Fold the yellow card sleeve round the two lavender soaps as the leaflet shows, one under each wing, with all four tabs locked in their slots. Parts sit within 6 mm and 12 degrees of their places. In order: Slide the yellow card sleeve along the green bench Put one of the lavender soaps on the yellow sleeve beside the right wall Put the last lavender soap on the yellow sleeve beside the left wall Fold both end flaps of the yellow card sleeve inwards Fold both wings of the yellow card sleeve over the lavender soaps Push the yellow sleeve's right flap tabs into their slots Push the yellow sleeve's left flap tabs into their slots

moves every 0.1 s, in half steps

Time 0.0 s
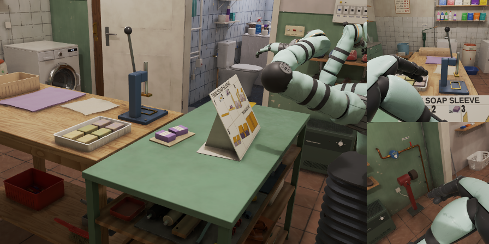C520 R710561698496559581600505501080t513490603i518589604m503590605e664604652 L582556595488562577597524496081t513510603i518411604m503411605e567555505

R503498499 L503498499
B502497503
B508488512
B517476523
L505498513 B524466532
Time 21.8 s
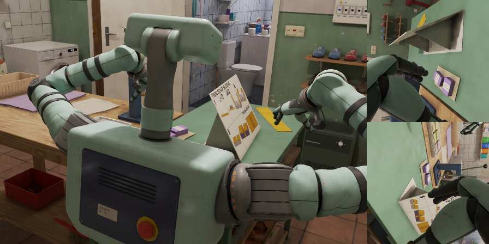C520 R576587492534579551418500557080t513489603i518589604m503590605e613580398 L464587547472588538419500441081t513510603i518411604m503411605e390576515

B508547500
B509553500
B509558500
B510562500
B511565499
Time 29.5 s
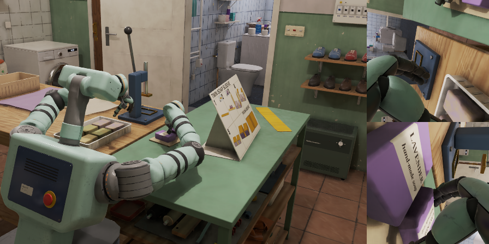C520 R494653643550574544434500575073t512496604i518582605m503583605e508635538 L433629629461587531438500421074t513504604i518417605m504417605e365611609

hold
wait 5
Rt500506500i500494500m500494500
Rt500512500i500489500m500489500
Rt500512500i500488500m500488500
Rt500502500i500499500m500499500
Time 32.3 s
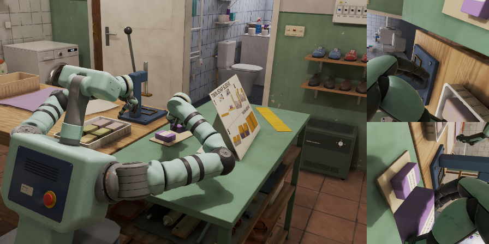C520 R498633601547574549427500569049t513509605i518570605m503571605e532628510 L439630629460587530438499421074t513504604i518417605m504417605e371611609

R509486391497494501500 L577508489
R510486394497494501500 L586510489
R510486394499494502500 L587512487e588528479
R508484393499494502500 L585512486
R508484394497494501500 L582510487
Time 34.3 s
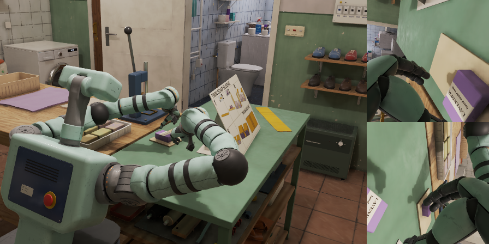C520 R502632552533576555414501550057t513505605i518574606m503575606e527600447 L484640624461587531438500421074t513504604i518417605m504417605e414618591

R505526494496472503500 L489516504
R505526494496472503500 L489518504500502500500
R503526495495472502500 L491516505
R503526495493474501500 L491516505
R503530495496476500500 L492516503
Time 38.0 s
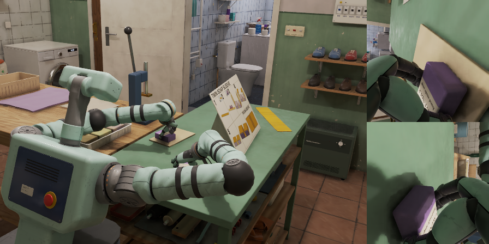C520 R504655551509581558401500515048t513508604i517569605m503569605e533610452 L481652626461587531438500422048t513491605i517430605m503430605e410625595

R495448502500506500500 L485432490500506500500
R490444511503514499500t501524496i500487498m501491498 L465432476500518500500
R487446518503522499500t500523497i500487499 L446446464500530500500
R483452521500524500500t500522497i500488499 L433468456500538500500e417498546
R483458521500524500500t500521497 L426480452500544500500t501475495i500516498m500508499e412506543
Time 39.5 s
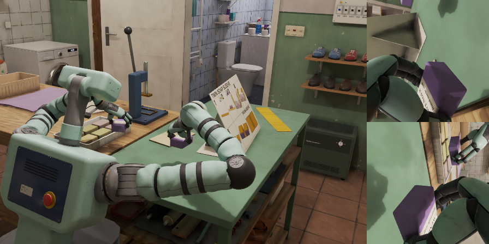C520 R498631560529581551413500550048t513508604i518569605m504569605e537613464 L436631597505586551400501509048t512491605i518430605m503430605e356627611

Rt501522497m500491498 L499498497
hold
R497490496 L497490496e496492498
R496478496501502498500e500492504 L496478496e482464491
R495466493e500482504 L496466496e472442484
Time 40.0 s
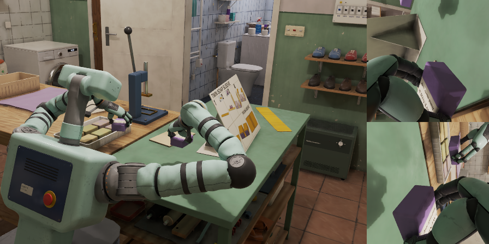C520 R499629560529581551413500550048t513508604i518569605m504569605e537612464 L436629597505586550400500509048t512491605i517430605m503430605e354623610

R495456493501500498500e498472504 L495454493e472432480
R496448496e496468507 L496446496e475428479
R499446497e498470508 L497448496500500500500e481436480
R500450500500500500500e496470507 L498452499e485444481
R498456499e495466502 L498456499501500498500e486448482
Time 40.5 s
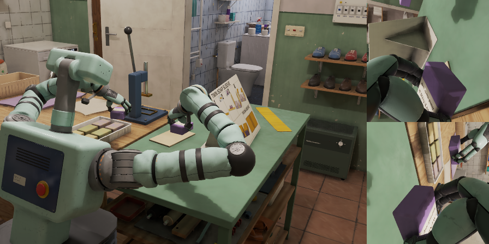C520 R498616559530580552413500550048t513508604i518569605m504569605e535602465 L435616596505586550400500509048t512491605i517430605m503430605e348603604

R496466498e495472502 L498464499e489462486
R498464499e495472502 L498462499e492462485
R498454499e493466501 L499456497e491450482
R497452496e492464503 L499454497e491448482
R499454497e492462503 L498454499e493450483
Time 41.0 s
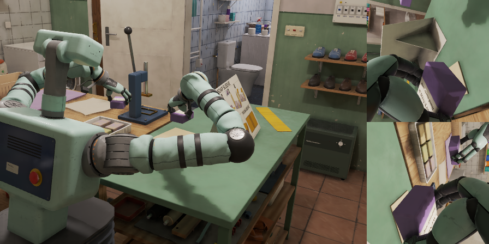C520 R498604559530580552413500550048t513508604i518569605m504569605e534592464 L435605596505586551400501509048t512491605i517430605m503430605e345589599

R500458500e492464503 L498456499e494452486
R497462501t501523496i500487498e494468504 L498462499e495458487
R497462501e494470504 L497464501499500502500e495460487
R500460500e492466503 L499460502e495454487
R498464499500500500500e493466501 L498464499e494454486
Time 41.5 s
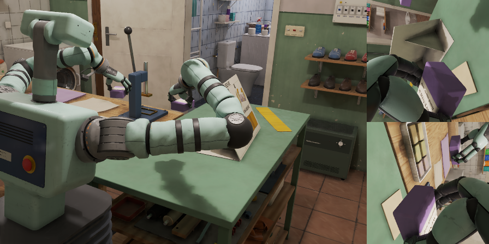C520 R499594560530580551413500550048t513508604i518569605m504569605e532582464 L436594596504586550400500509048t512491605i517430605m503430605e343575595

R498474499e495474502 L499474497e495464488
L500488500e498480495
R500498500 L499498502
Rt501522497 L499498502
R500494500500500500500
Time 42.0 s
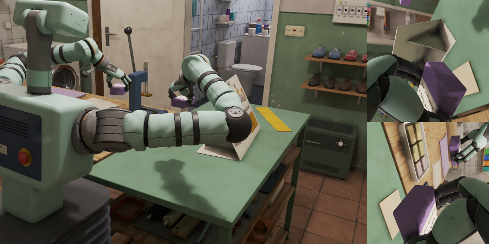C520 R499592560530581551413500550048t513508604i518569605m504569605e531579464 L436592597504586550400500509048t512491605i517430605m503430605e342570594

R497492496
R496492496500500500500
B499497500
B498491500
B497482500
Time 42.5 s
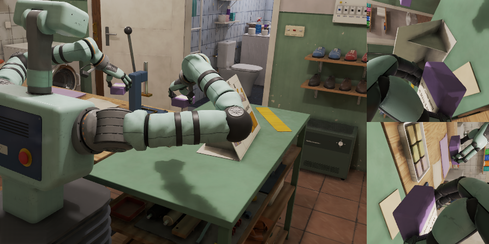C520 R499591560530581551413500550048t513508604i518569605m504569605e532578463 L436592596505586550400500509048t512491605i517430605m503430605e343570592

L505494494500500500500 B495472500
B493463500
R508496488 B492456500
B491449501
B490443501
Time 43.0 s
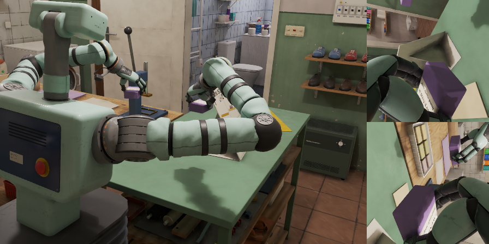C520 R517592545529581551413500550048t513508604i518569605m504569605e549578448 L453592581505587550400500509048t512491605i517430605m503430605e360570578

B489439500
B488436500
B488435500
B488434500
B488435501
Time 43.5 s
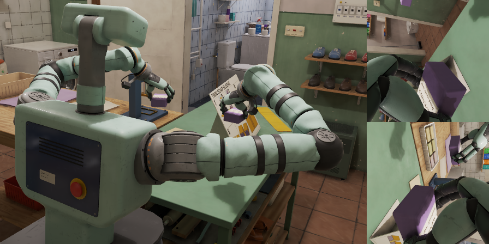C520 R544592522529581551413500550048t513508604i518569605m504569605e577578425 L481592558504586550400500509048t512491605i517430605m503430605e387570555

B488437501
B489441500
B490447500
B491453500
B493460500
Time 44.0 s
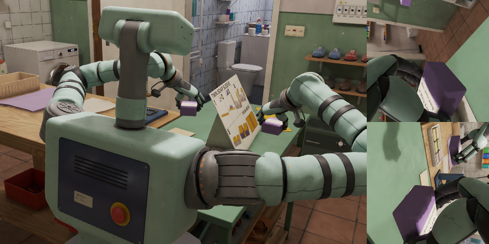C520 R569592501529581551413500550048t513508604i518569605m504569605e601578405 L506591537504586550400500508048t512491605i517430605m503430605e411570534

B495468500
B496476500
B497486500
B499494501
Rt502523497i499488499 B500496504
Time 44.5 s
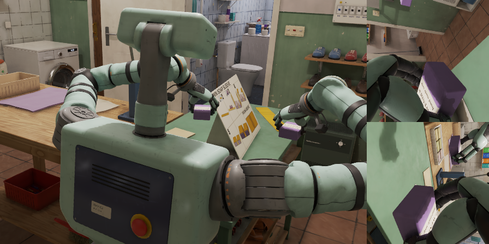C520 R578592493529581551413500550048t513508604i518569605m504569605e610578398 L515591530504586550400500508048t512491605i517430605m503430605e419570527

B500493510
B500488517
B500482523
Rt501524496i499485498m500490498 B501477530
Rt501525496 B501472536
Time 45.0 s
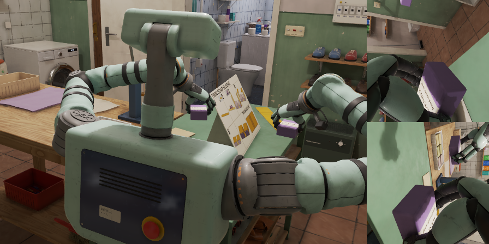C520 R577591498525581553410500543048t514508605i517569605m503569605e618578404 L512592529501587550400500501048t512491605i517430605m503430605e418570519

B501467541
Ri500485498 B501463547
Rt500525496 B502459553
B502455558
B502451563
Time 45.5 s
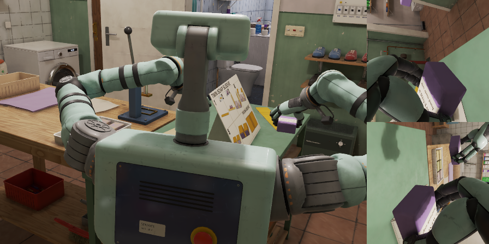C520 R578591507515581557403500525048t514508605i517569605m503569605e635578422 L508592525491587549402500482048t512491605i517430605m503430605e418570497

B503448567
B504445570
B504442573
B503440576
B504439579
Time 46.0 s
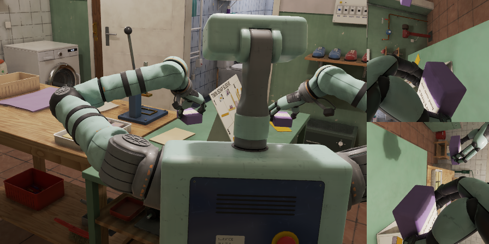C520 R577592520499581559400500498048t514508605i517569605m503569605e654578454 L504592518478587545410500456048t512491605i517430605m503430605e425570466

B504437580
B504436581
Rt499524496m501490498 B505436582
B505436583
B504436582
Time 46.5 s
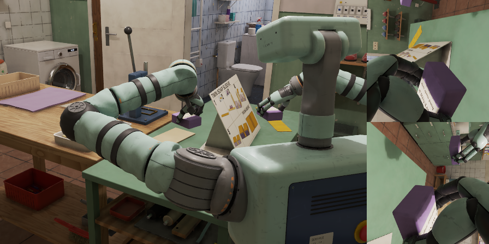C520 R570591533480581555406500466048t513508605i517569605m504569605e664578496 L502591509465586536429500430048t512491605i517430605m503430605e443570435

B504436581
B504437580
B504439578
B504442575
B504444571
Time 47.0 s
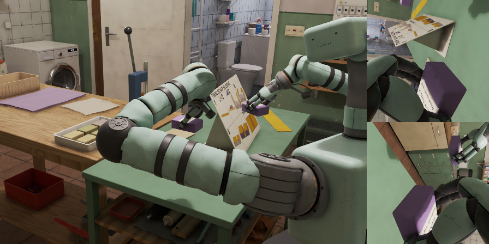C520 R561591544464581547420500439048t513508605i517569605m504569605e661578537 L503591500456586524453500412048t512491605i517430605m503430605e468570412

L497498496 B503446568
B503450565
B503453560
Lt502478496 B502457555
B501461550
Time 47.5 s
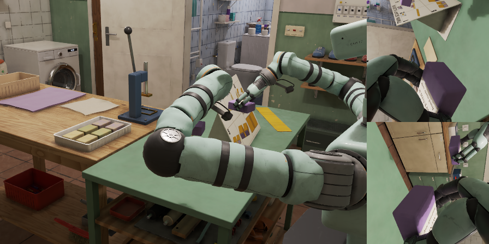C520 R550592551454581537437500422048t513508605i517569605m504569605e650578567 L505592494451586512476500403048t513491605i517430605m503430605e493570400

B501465544
B501470538
B501475532
B501479526
B500484520
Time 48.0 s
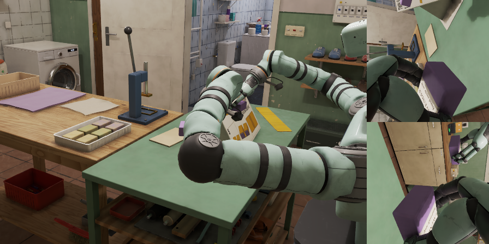C520 R544592553449581530449500414048t513508605i517569605m504569605e640578584 L507592490450586505490500400048t513491605i517430605m503430605e508570396

B500490514
B500495507
B500497501
B500495499
B500490500
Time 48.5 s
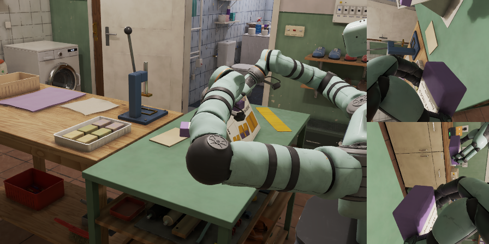C520 R543591553449581529451500413048t513508605i517569605m504569605e639578587 L507592490450587504493500400048t513491605i517430605m503430605e512570396

B500485500
B500479500
B500473500
B500469500
B500464500
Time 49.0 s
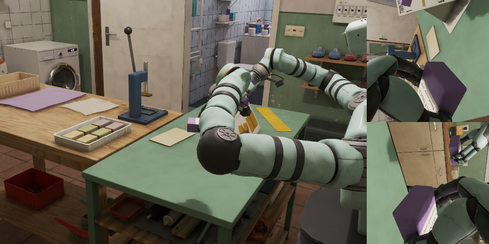C520 R549591565449581529451500413048t513508605i517569605m504569605e645578599 L513592501450587504493500400048t513491605i517430605m503430605e518570407

B500459500
B500455500
B500451500
Lt500478496m501508499 B500447500
B500444500
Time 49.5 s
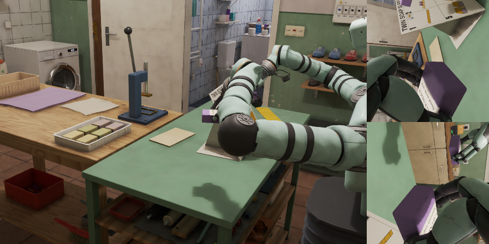C520 R562591587449581529451500413048t513508605i517569605m504569605e658578621 L526592524450587504493500400048t513491605i517430605m503430605e531570430

B500441500
B500437501
B500435501
B500433500
B500431500
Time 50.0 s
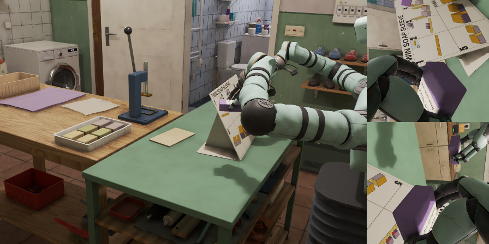C520 R579591618449581529451500413048t513508605i517569605m504569605e675578652 L543592555450587504493500400049t512491604i518430605m504430605e548570460

B500429500
B500429500
B500428500
Rt501524496i500486498m500490498 B500428500
B500427501
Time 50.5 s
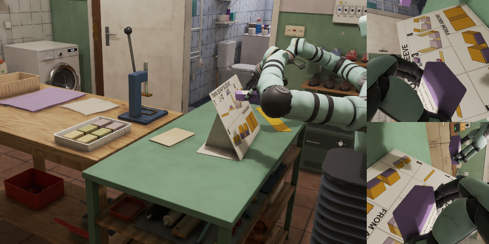C520 R598591653449581528451500413048t513508605i518569605m504569605e694578687 L563592590450587504493500400049t512491604i518430605m504430605e567570496

B500428501
B500429500
B500431500
B500432500
B500434500
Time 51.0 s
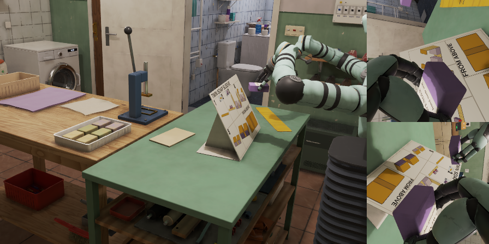C520 R617592688449581528452500412048t513508605i518569605m504569605e713578722 L582592624450586504493500400049t512491604i518430605m504430605e586570530

B500437500
B500440500
B500443501
B500446501
B500449500
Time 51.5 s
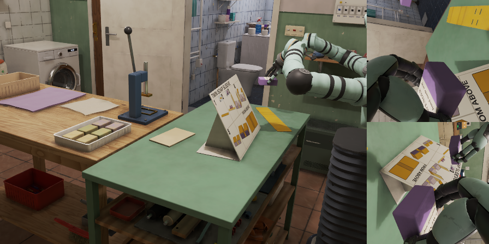C520 R633592717448581528452500412048t513508605i518569605m504569605e728578751 L598592653450586503493500400049t512491604i518430605m504430605e602570559

B500453500
B500458500
B500463500
B500467500
B500472500
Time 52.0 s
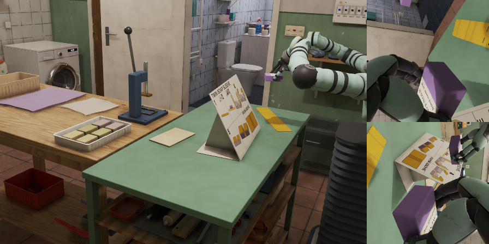C520 R644592737448581528452500412048t513508605i518569605m504569605e739578771 L609592673450586503493500400049t512491604i518430605m504430605e613570578

Lt502478496i500514499 B500477500
B500482500
B500487500
B500493500
Rt502524496 B500497501
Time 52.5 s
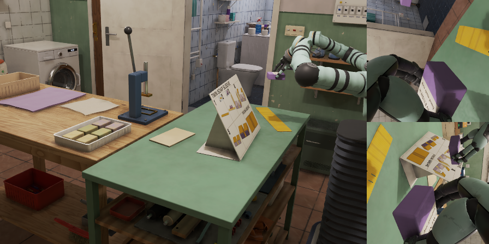C520 R648592745448581528452500412048t513508605i518569605m504569605e744578779 L613592681450586503493500400048t513491604i518430606m504429605e618570586

B500493507
B500484516
B501474525
B501464533
B502455541
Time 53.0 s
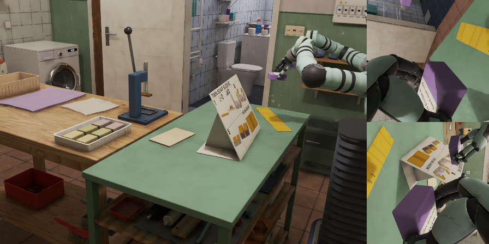C520 R645591747447581525458500409048t514508605i518569605m504569605e739578789 L615592681450587500501501400049t513491604i518430606m504429605e627570588

B502449549
B503443555
B503438558
B504435561
B504434562
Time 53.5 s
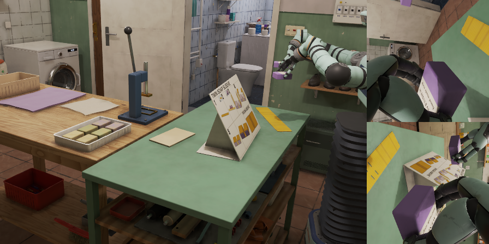C520 R638591756443581513479500402048t514508605i518569605m504569605e720578816 L622592685451587489522500402049t513491604i518430606m504429605e654570597

B503435561
Lt502477496i499515498m499509498 B503437559
B503440556
B503446551
B502453544
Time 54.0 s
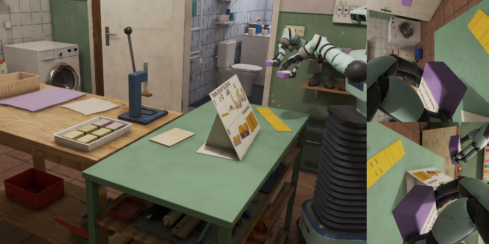C520 R628592765441581499501500400048t514508605i518569605m504569605e695578840 L629591692455586478543500410048t514491605i517430605m503430605e679570611

B502461537
B501469529
B500479519
Lt500477496m501508499 B500490509
hold
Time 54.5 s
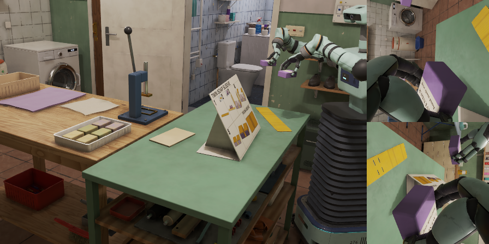C520 R624592767442581494510500401048t514508605i518569605m504569605e683578849 L631591695457586474551500414048t514491605i517430605m503430605e689570619

hold
hold
hold
Rt500524496
hold
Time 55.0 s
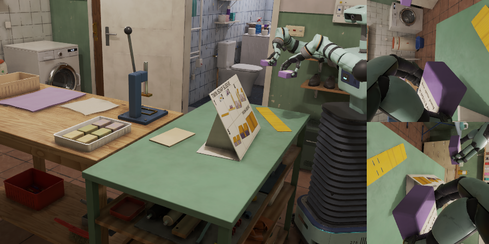C520 R624592766442581494510500401048t514508605i518569605m504569605e683578849 L631592694457587474551500414048t514491604i518430605m504430605e689570619

hold
hold
R504502493 L503500495500502500500
R503528472 L503520486500508500500
R503556448 L502540474500514500500
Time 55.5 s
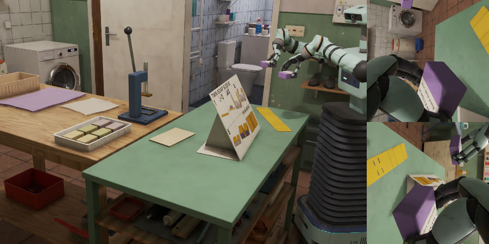C520 R624595764442581494510500401048t513508605i518569605m504569605e681580848 L631594693456586475549500413048t513491604i518430605m504430605e690572618

R503568435 L499548466500518500500t499477496
R503570435 L498550463500520500500
R505570436 L502550465500520500500
R507572436 L503548468500518500500
R507570436 L500548469500518500500
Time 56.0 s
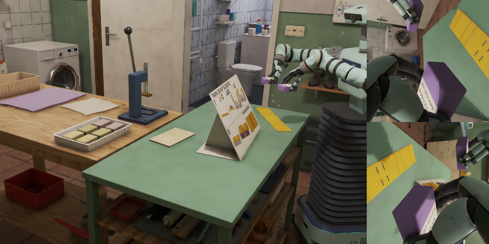C520 R624615746442581494510500401048t513508605i518569605m504569605e672593838 L630609684453587484532500405048t512491604i518430605m504429605e698583610

R504570437 L500550469500518500500
R502572436 L500550469500518500500
R503572439 L498548468500518500500
R505572445 L500550469500520500500t502478496
R505572453 L501546471500518500500
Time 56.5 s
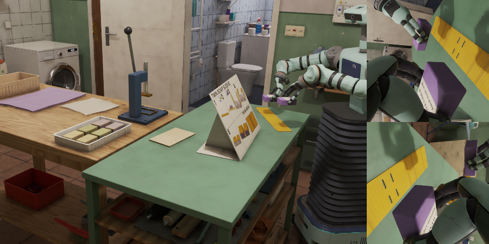C520 R623636729442581494510500401048t513508605i518569605m504569605e667609824 L629623675451587493514500401048t512491604i518430605m504429605e706591606

R504570473 L502526483500510500500
R504564493
R504538502
hold
R502498501500502500500
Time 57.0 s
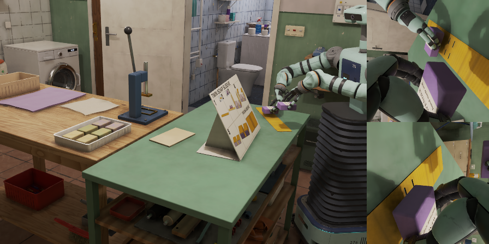C520 R624650726442581494510500401048t513508605i518569605m504569605e669617820 L629627673450587496510501400048t512491604i518430605m504429605e707593606

R502496501
hold
Lt503477496
hold
R501496503
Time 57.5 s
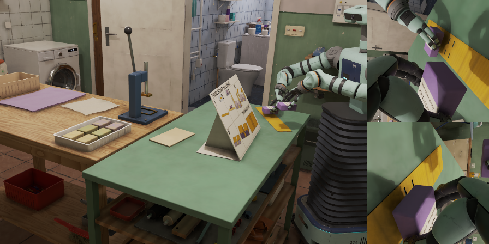C520 R624650726442581495509500400048t513508605i518569605m504569605e669618820 L629627673450587496510501400048t513491604i518430605m504430605e707593606

R501496503 L502496505
R501496503
hold
hold
R506510501499498502500
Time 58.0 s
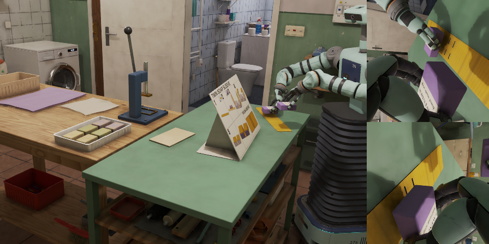C520 R623650726442581495509500400048t513508605i518569605m504569605e669617820 L629627673450587496510500400048t514491604i518430605m504430605e707593606

R509522500500496504500
R506522501
R504514502t499524496
hold
hold
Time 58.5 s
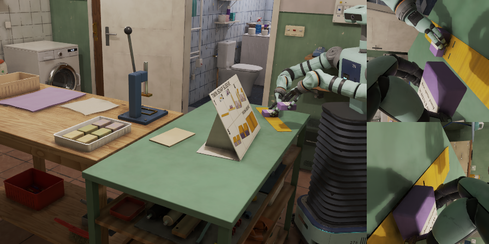C520 R624655726440580494511500401048t512508605i518569605m504569605e671620820 L629627673450587496510500400048t514491604i518430605m504430605e707593606

R502498501
Lt500477496
Rt500518498i500490499m500492499
Rt500506500i500497500m500497500
Rt500499500i500501500m500501500
Rt500499500i500501500m500501500
